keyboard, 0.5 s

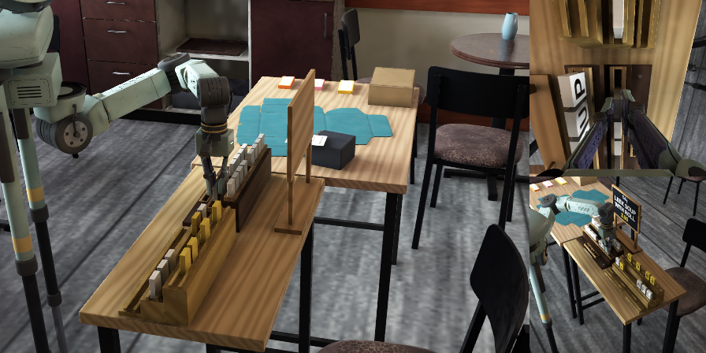R -122 759 1538, 0 100 0, -97 0 23, 11. Base. Camera 852, 0 43 90, 100 0 0

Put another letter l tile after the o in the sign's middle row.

> f1 z15
